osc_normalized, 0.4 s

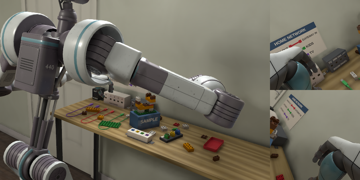R 778 -241 982, 44 10 -89, 70 59 41, 46, tips 22 25 153, 30 91 154, 6 91 154. L 666 285 927, 34 -19 -92, -91 19 -38, 45, tips 22 -25 153, 30 -91 155, 6 -90 154. Base. Camera -745 -894 1547, 79 53 -31, 57 -82 5

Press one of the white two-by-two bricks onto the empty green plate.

[0.047, -0.054, -0.308, -0.245, 0.069, 0.176, 0.23, 0.000, 0.000, 0.000, 0.000, 0.000, 0.000, 0.000, 0.000, 0.000, 0.005, -0.016, -0.049, 0.039, 0.006, -0.051, 0.24, 0.000, 0.000, 0.000, 0.000, 0.000, 0.000, 0.000, 0.000, 0.000, 0.000, 0.000, 0.000]
